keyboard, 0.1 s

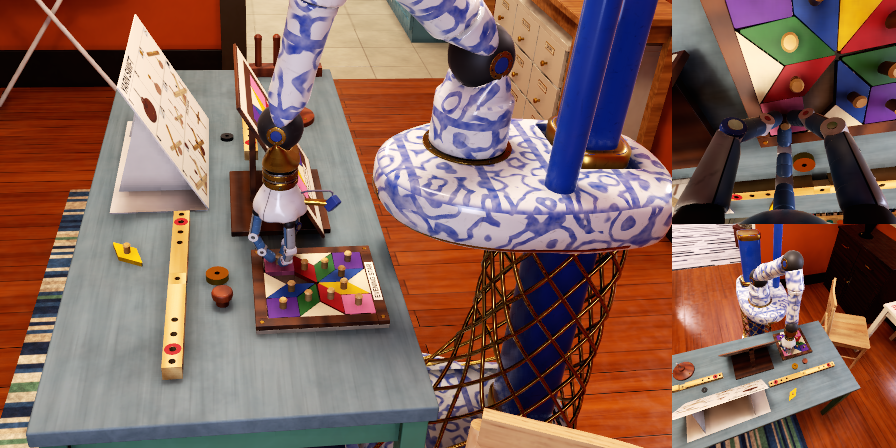R -65 800 1149, 0 100 1, -55 1 -84, 8, tips 0 -11 146, 10 6 146, -12 7 146. Base. Camera 834, 2 54 84, 100 -4 0

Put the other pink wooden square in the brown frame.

> z5 thumb 0 -2 0 index 2 1 -1 middle -2 1 -1
